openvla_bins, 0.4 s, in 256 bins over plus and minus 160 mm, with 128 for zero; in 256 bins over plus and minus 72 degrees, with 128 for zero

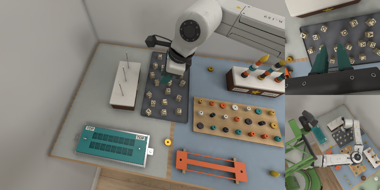R 82 -65 493, -17 40 90, 17 -89 43, 24. Base. Head 11 64. Camera 1350, 0 -43 -90

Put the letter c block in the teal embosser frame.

133 102 140 128 128 128 65 128 128 128 128 128
